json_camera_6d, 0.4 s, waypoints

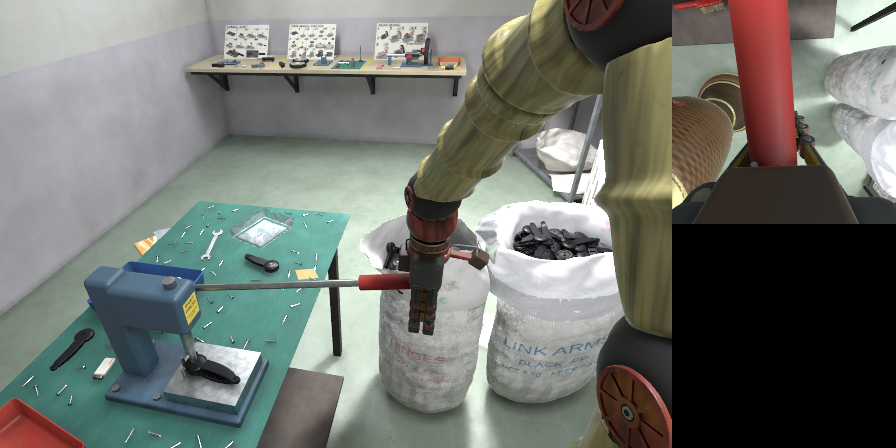R 161 178 793, 6 80 59, 24 -59 77, 18. Base. Camera 1532, -4 -85 -53
{"arm": {"position": [0.161, 0.178, 0.793], "rotation": [-0.968, -0.102, 0.229, 0.245, -0.586, 0.772], "gripper": 0.018}, "base": [0.000, 0.000, 0.000]}

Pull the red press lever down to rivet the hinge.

{"arm": {"position": [0.162, 0.183, 0.792], "rotation": [-0.967, -0.098, 0.234, 0.247, -0.574, 0.781], "gripper": 0.017}, "base": [0.000, 0.000, 0.000]}
